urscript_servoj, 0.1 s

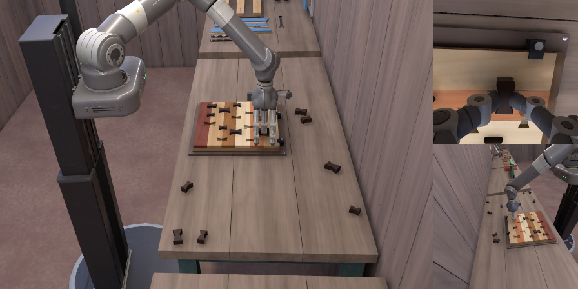R joints -53 71 -50 98 52 56 52, 589 134 67, -1 -7 -100, -9 -99 7, 7, tips 0 -17 175, 30 99 175, 0 14 177, -30 95 176. Torso joints 957. Base. Camera 419 -1309 1077, -1 80 -60, 100 -2 -4
servoj([-0.9271, 1.2317, -0.8746, 1.7140, 0.9008, 0.9821, 0.9087])
rq_move(243)
set_thumb([0.000, -0.017, 0.175])
set_index([0.030, 0.099, 0.175])
set_middle([0.000, 0.014, 0.177])
set_ring([-0.030, 0.095, 0.176])
set_torso([0.957])
set_base([0.000, 0.000, 0.0000])

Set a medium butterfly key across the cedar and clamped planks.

servoj([-0.9221, 1.2406, -0.8679, 1.7083, 0.9097, 0.9747, 0.9088])
rq_move(255)
set_thumb([0.000, -0.010, 0.173])
set_middle([0.000, 0.002, 0.173])
set_base([0.000, 0.000, -0.0001])
